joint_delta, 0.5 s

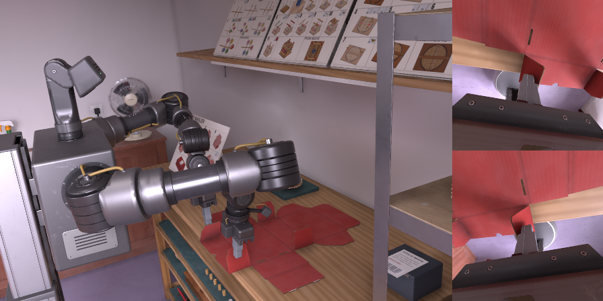R joints 98 23 -109 119 -63 -2 1, 434 -112 58, -1 17 -99, 5 -98 -17, 0. L joints 98 22 -109 122 -63 -4 11, 424 105 58, 1 -17 -99, 5 -98 17, 0. Torso joints 686. Base. Camera 38 -1128 720, 34 89 -30, 92 -38 -9

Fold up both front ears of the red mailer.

R458393472429469468535501 L462392464413479489522500 T503 B500500500
